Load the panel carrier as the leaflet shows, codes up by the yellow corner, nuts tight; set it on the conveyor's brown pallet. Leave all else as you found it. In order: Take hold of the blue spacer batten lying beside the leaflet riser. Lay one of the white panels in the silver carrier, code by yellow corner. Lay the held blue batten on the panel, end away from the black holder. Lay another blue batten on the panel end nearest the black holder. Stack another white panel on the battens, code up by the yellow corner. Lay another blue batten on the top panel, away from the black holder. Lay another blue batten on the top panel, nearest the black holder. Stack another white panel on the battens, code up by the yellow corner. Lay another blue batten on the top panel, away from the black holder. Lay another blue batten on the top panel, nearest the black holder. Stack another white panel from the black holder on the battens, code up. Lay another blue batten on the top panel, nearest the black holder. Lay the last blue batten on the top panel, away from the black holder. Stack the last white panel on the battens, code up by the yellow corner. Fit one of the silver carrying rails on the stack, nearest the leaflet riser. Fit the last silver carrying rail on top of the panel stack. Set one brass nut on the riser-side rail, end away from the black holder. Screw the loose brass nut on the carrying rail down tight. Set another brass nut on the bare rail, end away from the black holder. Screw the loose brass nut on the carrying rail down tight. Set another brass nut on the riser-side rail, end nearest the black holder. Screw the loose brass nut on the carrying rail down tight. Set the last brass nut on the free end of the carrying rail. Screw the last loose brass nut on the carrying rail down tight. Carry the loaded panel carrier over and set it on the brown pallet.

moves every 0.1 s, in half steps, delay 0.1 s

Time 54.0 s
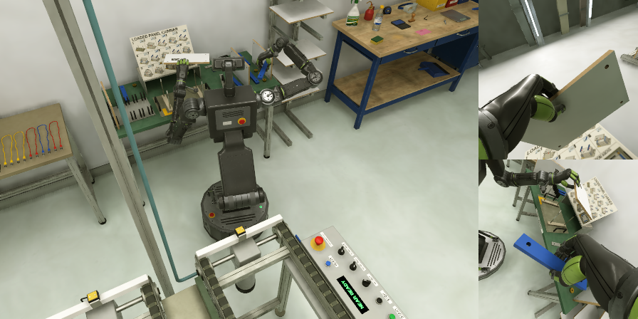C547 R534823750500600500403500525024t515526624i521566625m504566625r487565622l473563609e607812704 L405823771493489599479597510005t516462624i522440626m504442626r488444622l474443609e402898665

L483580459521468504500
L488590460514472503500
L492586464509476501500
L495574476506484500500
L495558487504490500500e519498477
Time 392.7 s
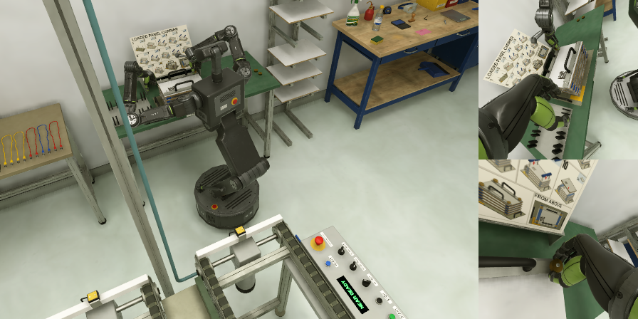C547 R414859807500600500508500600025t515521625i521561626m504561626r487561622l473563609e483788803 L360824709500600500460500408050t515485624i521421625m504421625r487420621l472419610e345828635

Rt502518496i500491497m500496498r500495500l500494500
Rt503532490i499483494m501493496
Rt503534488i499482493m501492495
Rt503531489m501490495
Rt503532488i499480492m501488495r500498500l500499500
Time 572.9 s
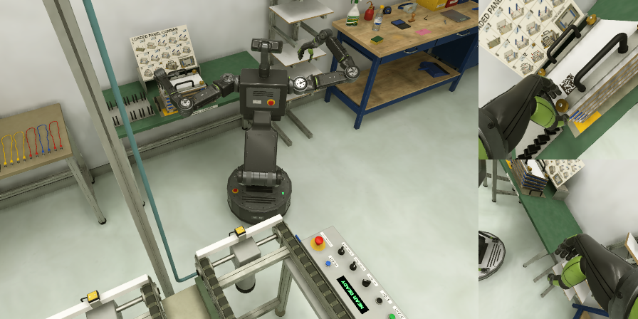C547 R604821776500600500413500550046t515516624i521578625m504578625r487578622l472580609e665809713 L373858746500600500520500402046t515484624i521423625m504422625r488422622l472420609e417828662

hold
hold
L501500502
Lt500495500i500505500m500505500r500505500l500505500
hold
Li500505500m500505500r500505500
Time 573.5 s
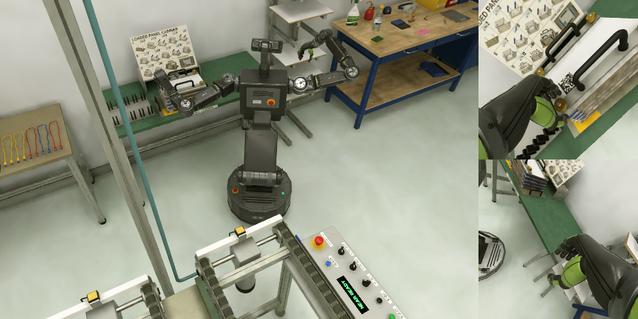C547 R604821776500600500413500550046t515516624i521578625m504578625r487578622l472580609e665809713 L373859746500600500520500402042t515482624i521425625m504425625r488424622l472423609e417829662

Lt500496500i500505500m500505500r500506500l500505500
Lt500496500i500505500m500505500r500506500l500505500
Lt500496500i500505500m500505500r500506500l500505500
Lt500496500i500505500m500505500r500506500l500505500
Lt500496500i500505500m500505500r500506500l500505500
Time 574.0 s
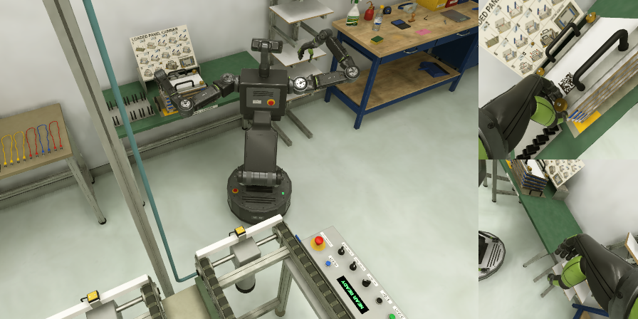C547 R604821776500600500413500550046t515516624i521578625m504578625r487578622l472580609e665809713 L373859746500600500520500402028t515476624i521433625m504433625r488433622l472430609e417829662

Lt500495500i500505500m500506500r500506500l501506500
Lt500501500i500500499m500506500r500506500l501506500
Lt500498499i500502499m500501499l500506500
Lt501480494i499510497m501504497
Lt503467488i499517495m501507496
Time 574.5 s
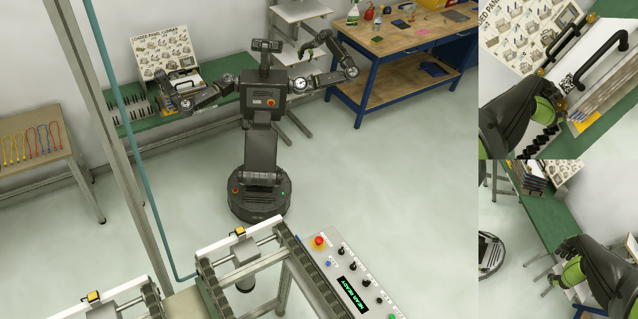C547 R604821776500600500413500550046t515516624i521578625m504578625r487578622l472580609e665809713 L373859746500600500520500402024t515475624i521435625m503437626r488442622l472439609e417829662

Lt504466487i499518494m501509496
Lt504468488
Lt504469488i499519493
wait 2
L502498504500544500500
L501498502500584500500
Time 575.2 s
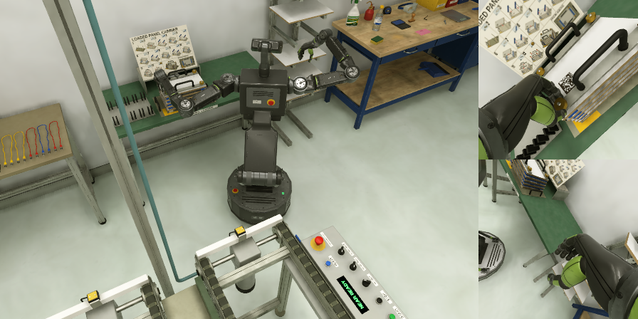C547 R604821776500600501413500550046t515516624i521578625m504578625r487578622l472580609e665809713 L373859746500600500516500401020t515471624i521435625m504437625r488442622l472440609e416830664

L503498503500566500500t503468486i499521492m500510496
L506498504500528500500t499465484i499525491
Lt497461481i499527489m501508496
Lt496460479i500528488m501508496
R503498503t500498500i500502500m500502500r500502500l500502500 Lt496460480i503529488m501509496
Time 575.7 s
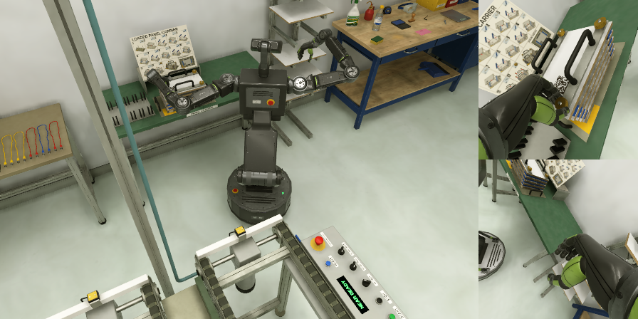C547 R604821776500600501413500550046t515516624i521578625m504578625r487578622l472580609e665809713 L373859746500600501478501402018t522470624i515435625m503440624r488442622l472440609e412830669

R501472502
R500438500503498501500
R491414493516492498500 Lt496460479i495525489m502510495
R481402484530484494500
R474396478538478493500
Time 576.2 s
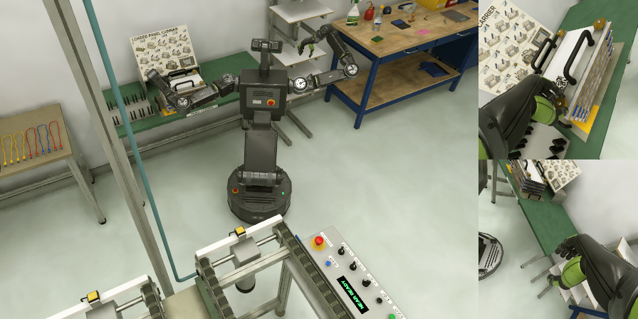C547 R603807774502600509411497546050t514515624i521579625m504579625r487580621l472582609e663803717 L373859745500600500478500402018t519470624i522436625m502438625r488442622l472440609e412830669

R469396476543476493500e488460503 Lt498461480m502514494
R467400477544476492500e487458499
R466400475546474492500e486460502
R462408470544470491500e484462504
R457418468541468490500
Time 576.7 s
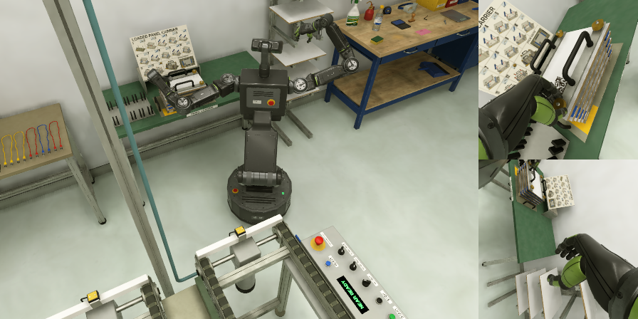C547 R594779768501587549403490521050t514515624i521579625m504579625r487580621l472582609e660792718 L374859745500600500477500403018t517470624i519436625m501437625r488442622l472440609e412830669

R455426464539466490500 Lt498461480i500526489
R457434464536462492500
R461442464533460495500
R464446465532458500500
R474450468531456502500e499500503
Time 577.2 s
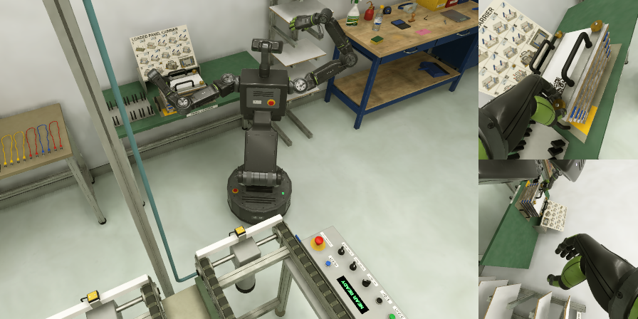C547 R582760758485566574402496483050t514515624i521579625m504579625r487580621l472582609e656786721 L374859745501600500477500403019t515470624i517437625m502436626r488442622l472440609e412830669

R483454468529456507500 Lt499460480i503526489m502516493
R494458470529458512500
R502462473529458514500
R510464472528458516500 Lt498461480i499522490
R516462472529460518500e509532518
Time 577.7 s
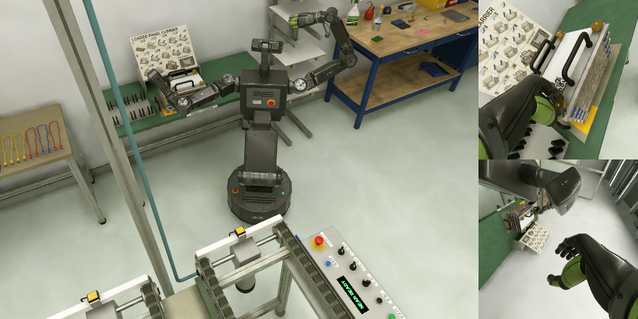C547 R578747749448540575417498444050t515515624i521579625m504579625r487580621l472582609e658791722 L374859745501600500477500403018t515470624i522439625m503436626r488442622l472440609e412831669

R522464469530462520500e507534527
R526466470531462522500e505538533
R530468468531464524500e502538536
R533468465533466523500e497536540
R536470461534468525500e491534547
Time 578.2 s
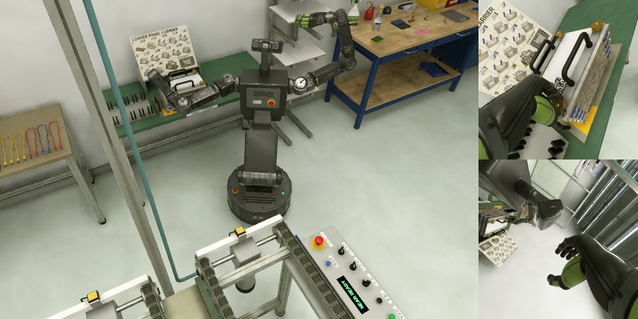C547 R585737738419505558442504418050t515515624i521579625m504579625r487580621l472582609e659800731 L374859745501600500477500403018t515470624i520438625m503436626r488442622l472440609e412830669

R540472460534470525500e482530557 Lm502517492
R544474460535470527500e476524562
R545476458535470527500e471522562
R549478456536472529500e468514559
R553482455536474529500e458508565
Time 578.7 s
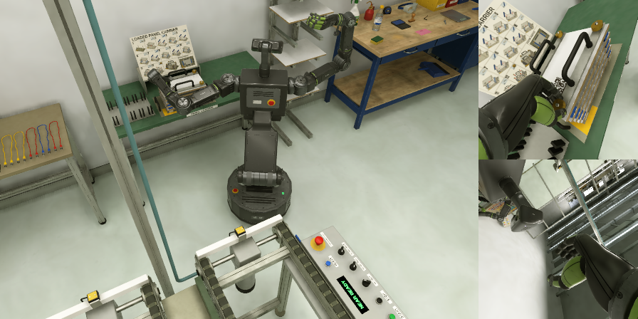C547 R597728724409468528464522409050t515515624i521579625m504579625r487580621l472582609e652807747 L374859745501600500477500403018t515471624i520438625m503436626r488442622l472440609e412830669

R554486454534474529500e446498570
R556490453534474529500e431484574
R561492453534474531500e424470568
R562496455534474531500e423460555
R565500454535474533500e422450543
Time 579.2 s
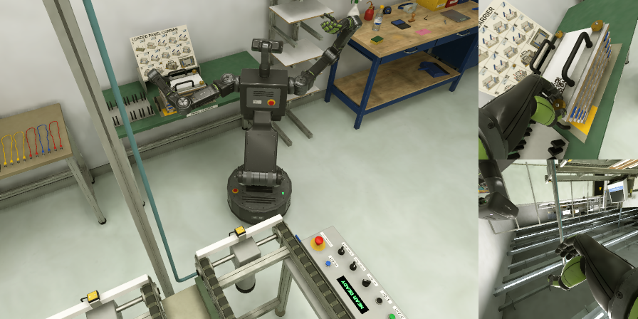C547 R614724709421439491476543413050t515515624i521579625m504579625r487580621l472582609e635802764 L374859745501600500477500403018t515471624i520438625m503436626r488442622l472440609e412830669

R566504455533476534500e422440530
R568508459531476533500e425436518
R570512465531474533500e445448508
R564512471527476530500
R553510476521480526500e475472497
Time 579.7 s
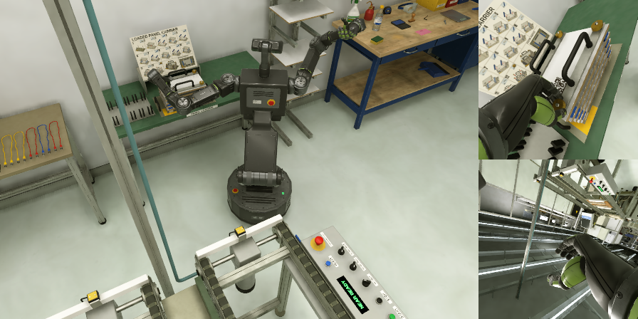C547 R634726696449427455479562424050t515515624i521579625m504579625r487580621l472582609e619789769 L374859745501600500477500403018t515471624i520438625m503436626r488442622l472440609e412830669

R531506487513488516500e481476495
hold
hold
R498498505
hold
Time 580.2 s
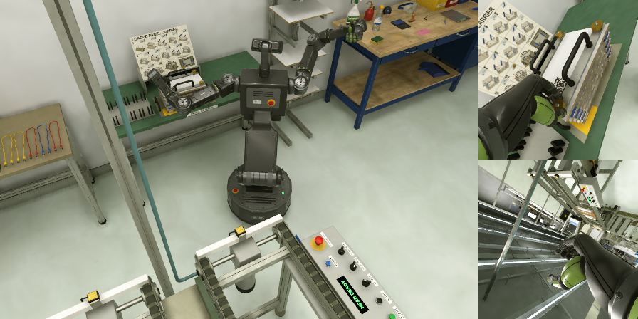C547 R641728692460427445479566428050t515515624i521579625m504579625r487580621l472582609e616786768 L374859745501600500477500403018t515471624i520438625m503436626r488442622l472440609e412831669

hold
hold
R495498509
hold
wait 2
R474490504494510490500t500505500i500495500m500495500r500495500l500496500 Lt499468487i500517494m502515494
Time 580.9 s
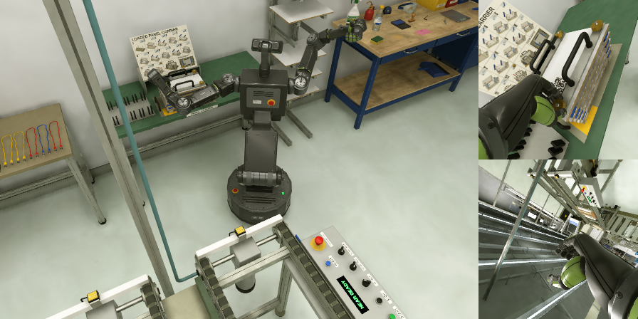C547 R640728693460427445479566428050t515515624i521579625m504579625r487580621l472582609e616786768 L374859745501600500477500403018t515471624i520438625m503436626r488442622l472440609e412831669

R448480504485520480500 L493494505t498487496i500507498m501506498
R430476503480528473500t500505500i500495500m500495500r500495500l500496500 L491476504t500501500i500499500m500499500r500499500l500499500
R421476507476532469500t500505500i500495500m500495500r500495500l500496500 L490456502t499503500i499497500m499497500r500497500l500497500
R420480511474532468500i500496500l500496500 L492442501t499504499i499496499m499495499r500494500l500494500
R421484518472534468500t501510498i499495499m500497499l500496500 L497446499t500513500i500486500m500487500r500483500l500483500
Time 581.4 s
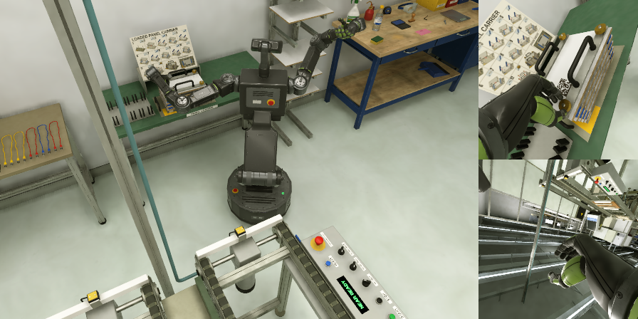C547 R620722695431433473475557422035t515522625i521572625m504572625r487572622l472575609e623786765 L372852746500600501477501403025t515474624i520435625m502433626r488439622l472437609e411828671

R428490525471534471500t500502500i500499500m500499500 L500466500i500488500r500486500
R432494535469534472500t501510498i500495499m500497499e539508480 Lt500507501m501493500r500489500l501488500
R434498540468534474500t500497501i500501501m500500501 Li500498500r500495500
R437502546468534474500 L503498501
R441506552466534475500 Li501499500m501500500
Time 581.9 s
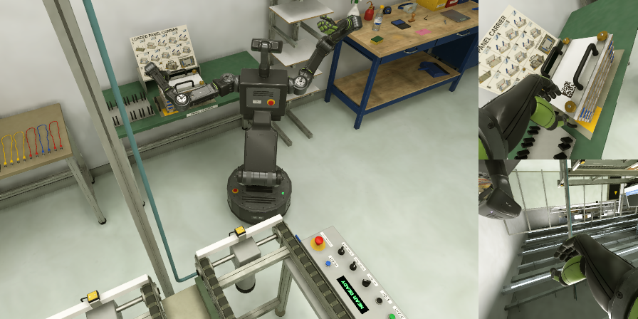C547 R600722706414452516461542418029t515526624i521570625m504570625r487571622l472573609e632788760 L372848746500600500478500403046t515484624i520423625m503422626r488423622l473420610e410826672

R447510556465534478500
R453516560464532480500
R459520564464532480500
R465524568462534481500
R468528569462534481500
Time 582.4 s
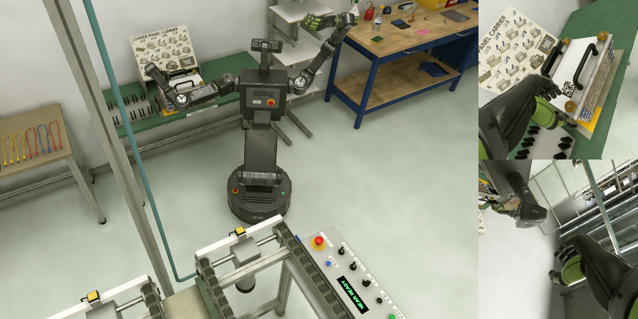C547 R587728724419482555442523422031t515524625i521570626m504570626r487571622l472573609e638789756 L372848745500600500478500403047t515484625i521422625m504422626r488423622l473420610e410826671

R475532571461532484500
R480536573460532486500
R487540574461532488500
R494544574461534488500e522514485
R499550572459534489500e524518484
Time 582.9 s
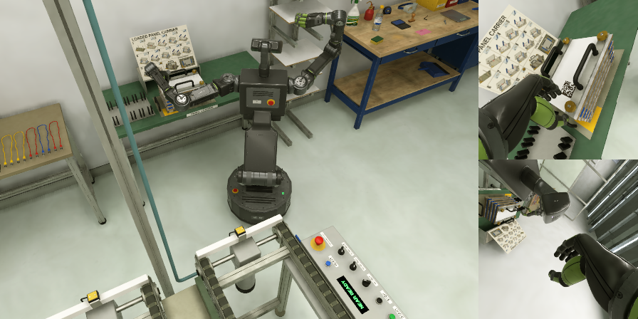C547 R582740744440517578422506438031t515524625i521570626m504570626r487571622l472573609e643792753 L372848746500600500478500403047t515484625i521422625m504422626r488423622l473420610e410826671

R503554570458532492500
R507558569458532493500
R509560568460532493500
R514566566458532493500
R519570561456532494500
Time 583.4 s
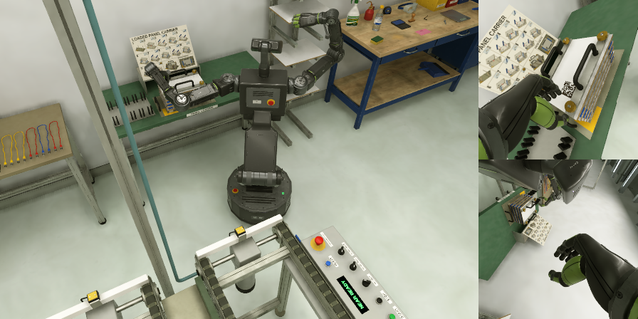C547 R584757763468552579406494466031t515524625i521570626m504570626r487571622l472573609e647799750 L372848745500600500478500403047t515484625i521422625m504422626r488423622l473420610e410826671

R521574556457532496500
R524576553458532498500
R526582548458532498500
R528586542458532498500
R532588536459532500500e525536472
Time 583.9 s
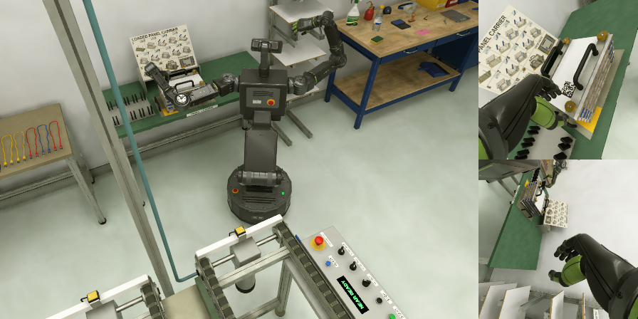C547 R591780776491581558401489500031t515524625i521570626m504570626r487571622l472573609e652808747 L372848746500600500478500403047t515484625i521422625m504422626r488423622l473420610e410826672

R532590530458532502500
R533594523458532502500
R535594516458532502500
R534596510458532504500
R534596503459532506500
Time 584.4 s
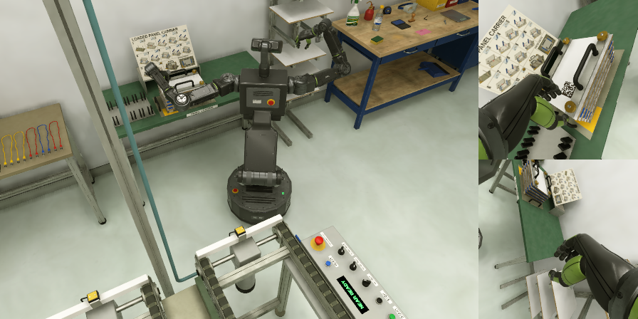C547 R600807780502598522406494534031t515524625i521570626m504570626r487571622l472573609e659820737 L372848746500600500478500403047t515484625i521422625m504422626r488423622l473420610e410826671

R530584499464528506500
R524568496469522504500
R514538497484512502500
R504512500
R501500502500500500500
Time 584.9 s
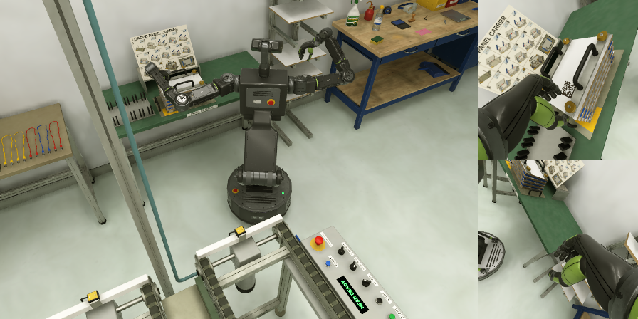C547 R605822778500600500413500550031t515524625i521570626m504570626r487571622l472573609e663824728 L372848745500600500478500403047t515484625i521422625m504422626r488423622l473420610e410826671

hold
hold
hold
R504500500
R506500500
hold
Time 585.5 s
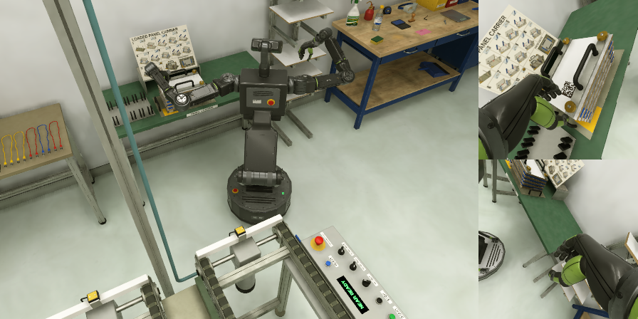C547 R605822778500600500413500549031t515524625i521570626m504570626r487571622l472573609e663824728 L372848746500600500478500403047t515484625i521422625m504422626r488423622l473420610e410826671

hold
R503500501
hold
B500501501
B499506505
B496515511
R496498500 B494524518
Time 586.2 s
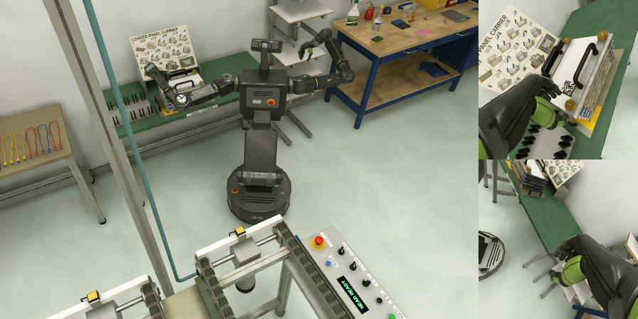C547 R602822779500600500412499548031t515524625i521570626m504570626r487571622l472573609e660824729 L370847743500600500479500402047t515484625i521422625m504422626r488423622l473420610e408826669

B492531524
B490538529
B488545534
B486550538
B485554542
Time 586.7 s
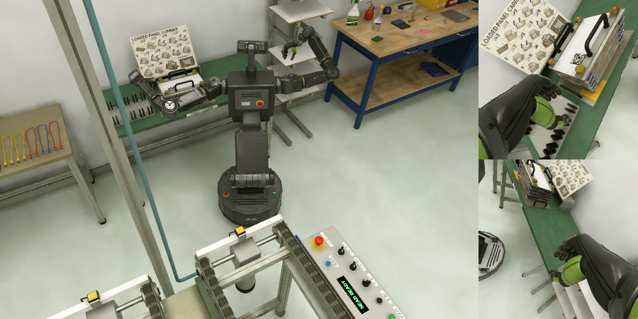C547 R570822782500600500407500538031t515524625i521570626m504570626r487571622l472573609e633824739 L343847719500600500491500400047t515484625i521422625m504422626r488423622l473420610e390826650

B484558545
B484560546
B483561547
B483560546
B484558545
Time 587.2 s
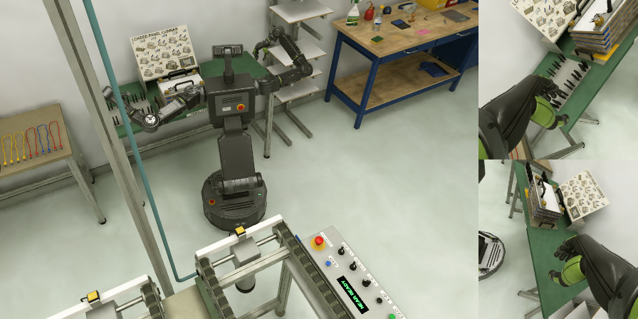C547 R521822779500600500402500521031t515524625i521570626m504570626r487571622l472573609e592824748 L309848678500600500508500400047t515484625i521422625m504422626r488423622l473420610e368826619

B485555543
B486551540
B487546535
B489540531
B491533526
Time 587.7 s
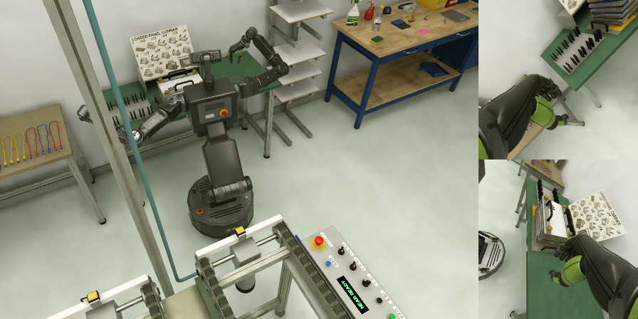C547 R482821770500600500400500506031t515524625i521570626m504570626r487571622l472573609e557824750 L287848640500600500522500403047t515484625i521422625m504422626r488423622l473420610e354826590

B494525519
B496517513
B498509507
hold
hold
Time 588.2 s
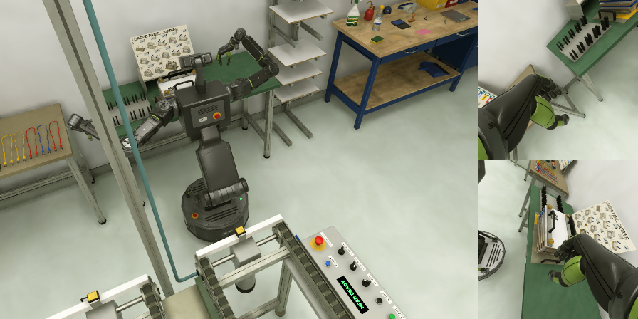C547 R471821767500600500400500502031t515524625i521570626m504570626r487571622l472573609e547824750 L282848628500600500527500404047t515484625i521422625m504422626r488423622l473420610e351826580

hold
hold
hold
hold
hold
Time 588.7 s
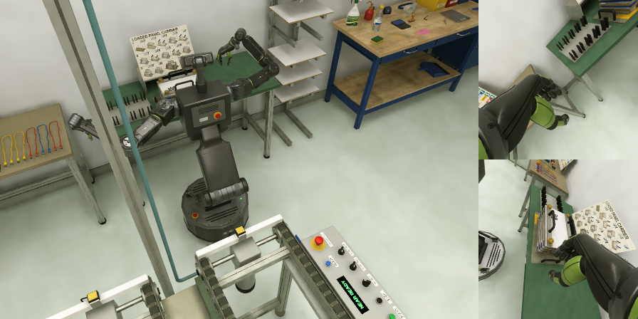C547 R471822767500600500400500502031t515524625i521570626m504570626r487571622l472573609e546824750 L282848628500600500527500404047t515484625i521422625m504422626r488423622l473420610e350826581

hold
R496506506499508498500 L506498515496496500500t500494500i500504501m500505500r500506500l500503500
R488512507498516494500 L511500526493494499500
R484514509498520494500 L512502530492494497500i500505500m500506500
R485516511498524494500 L512502534490492498500t501496499m500502499l500505500
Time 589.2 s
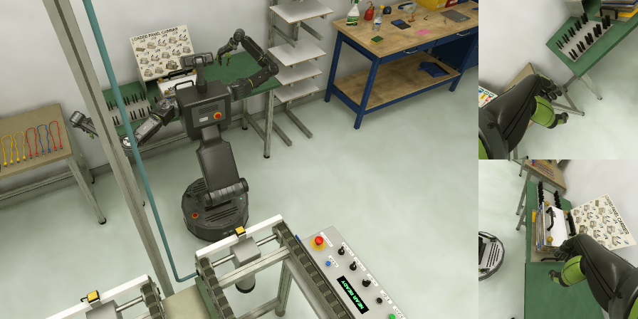C547 R469824768503600499401503512031t515524625i521570626m504570626r487571622l472573609e545824751 L283848632501600496530496405037t515479625i521426626m504427626r488428622l473423610e350825581

R483526518496536491500 L522506558488486496500t501485497i499509498m500504499
R479536524496550484500 L533510586487478495500t500496499i500503499m500502499
R477542529493556483500 L536510598490470496500t501490498i500506499m500504500
R476542531492558486500 L536508602492466497500t500507502i500497501m500499501
R477542529490558487500 L536508602497464497500m500499501e465482525
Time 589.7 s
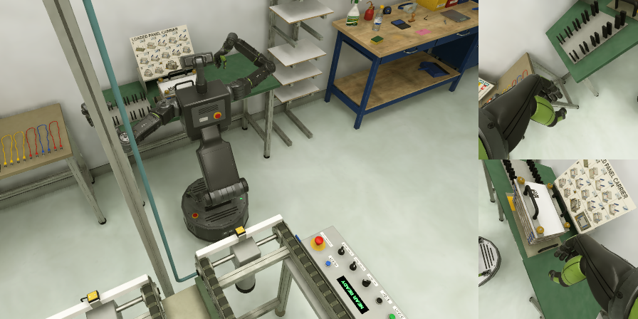C547 R464833773514599490417517554031t515524625i521570626m504570626r487571622l472573609e539825756 L292851653507599486550485415022t516469623i521433625m504431625r488429622l473427610e346818583

R479542528490560487500 L535508600497462497500e455486534
R479544528488560487500e468494522 L535508600498462496500e446488546
R479544528485558491500e471486519 L535508600498462496500
R481542527486558493500e476480516 L536506598498462496500
R482542529484560493500 L536508598498462496500
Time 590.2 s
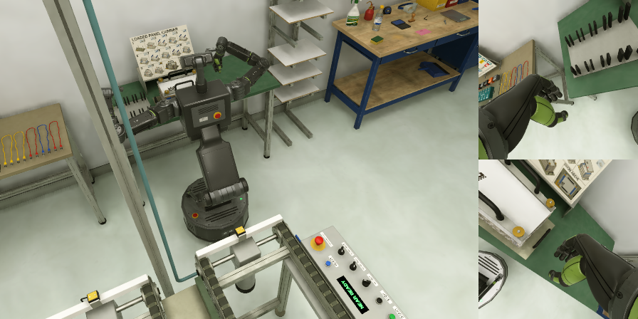C547 R458845780513595470460533586031t515524625i521570626m504570626r487571622l472573609e531822762 L301854680515598488576481437031t515476625i521430625m504430625r488429622l473427610e331815597

R484542528483560496500 L538510597496462495500
R483544527483558496500e474494515 L539514599494462492500
R483542527484558498500e477494512 L539520594495462487500
R485540526484560502500e480498510 L542526591495464483500
R486544523484558504500e484498509 L545528588493464479500
